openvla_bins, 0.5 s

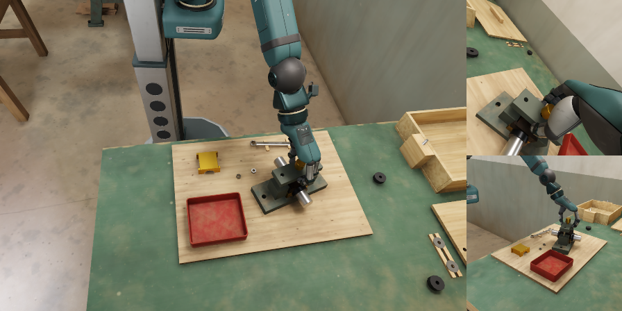R 162 31 727, -6 57 82, 43 76 -49, 38, tips 15 22 124, 21 75 125, 4 76 125. Base. Camera 725, 7 -57 -82

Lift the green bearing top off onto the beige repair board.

129 119 116 128 128 128 62 128 128 128 128 128 128 128 128 128 128 128 128
